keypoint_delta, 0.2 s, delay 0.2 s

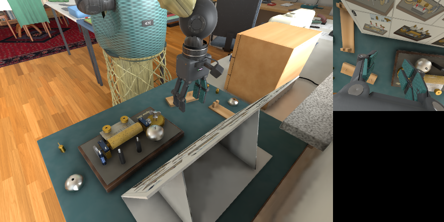R 70 339 445, 0 100 0, -84 0 -54, 66. Base. Camera 470, 0 65 76, 100 1 0

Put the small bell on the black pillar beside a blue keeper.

R580500556497500504504500495 B500500500
